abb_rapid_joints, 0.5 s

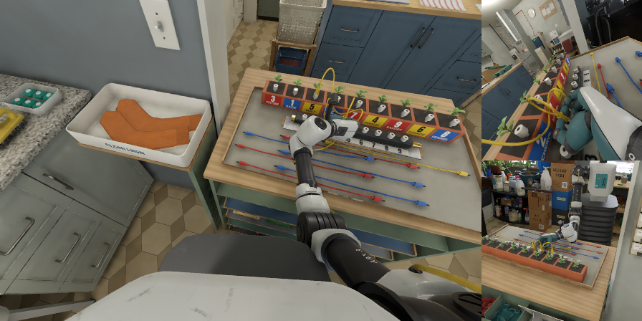R joints 26 -2 61 -67 -61 156, 624 -350 72, 84 -28 -46, -33 -94 -3, 2, tips 19 34 106, 20 57 107, 6 45 63, -11 44 55, -22 42 51. Torso joints 384. Base. Head 3 57. Camera 69 1 631, 53 3 -85, 6 -100 0
MoveAbsJ [26.3,-1.5,60.7,-67.3,-60.7,155.5], vmax, fine, tool0;
g_MoveTo 1.7;
Set_thumb [18.6,34.5,105.8];
Set_index [19.6,57.4,107.5];
Set_middle [6.5,45.0,62.7];
Set_ring [-10.6,43.6,55.4];
Set_little [-22.1,42.1,50.6];
Set_torso [383.7];
Set_base [0.0,0.0,0.0];
Set_head [3.3,56.9];

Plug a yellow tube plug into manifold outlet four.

MoveAbsJ [25.8,-1.6,60.7,-67.5,-60.6,155.9], vmax, fine, tool0;
g_MoveTo 0.0;
Set_thumb [20.2,53.5,93.7];
Set_index [22.4,40.3,96.4];
Set_middle [6.5,45.0,62.8];
Set_ring [-10.8,43.8,55.1];
Set_little [-21.5,41.9,50.9];
